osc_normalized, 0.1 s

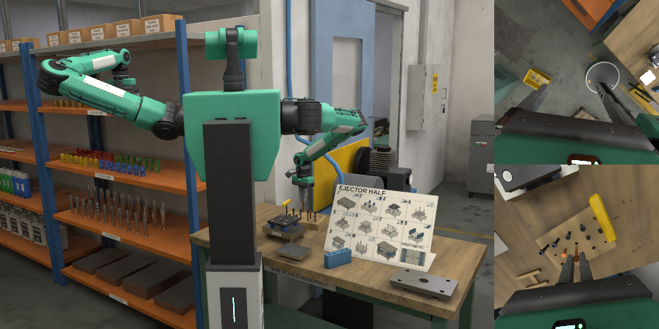R 639 -251 132, 0 0 -100, 68 74 0, 12. L 301 504 643, 0 0 -100, 0 -100 0, 110. Base. Camera -1424 -196 773, 97 11 -22, 10 -99 -4

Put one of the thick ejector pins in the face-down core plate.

[-0.071, 0.037, 0.081, 0.000, 0.000, 0.000, 1.00, 0.000, 0.000, 0.000, 0.000, 0.000, 0.000, -1.00, 0.000, 0.000, 0.000]
